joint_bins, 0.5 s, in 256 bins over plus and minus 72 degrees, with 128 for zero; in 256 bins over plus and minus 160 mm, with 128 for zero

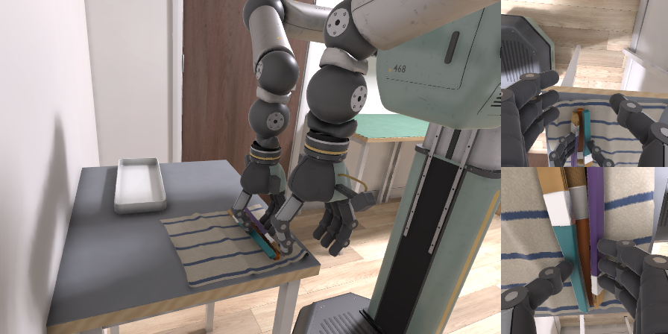R joints 94 5 -115 88 -65 6 -9, 497 13 32, -2 0 -100, -100 -3 2, 27, tips 0 -22 143, 23 22 146, 0 23 145, -23 22 145. L joints 112 32 -126 111 -61 9 -15, 491 178 102, 0 0 -100, 100 1 0, 55, tips 0 37 145, 23 -36 146, 0 -36 146, -23 -36 146. Torso joints 712. Base. Camera 754 513 380, -38 -85 -36, -92 38 9

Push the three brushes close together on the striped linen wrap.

129 128 129 128 127 129 128 46 128 129 130 128 125 129 128 125 129 128 126 129 128 128 128 128 128 128 128 113 128 128 128 128 128 128 128 128 128 128 128 128 128 128 128 128
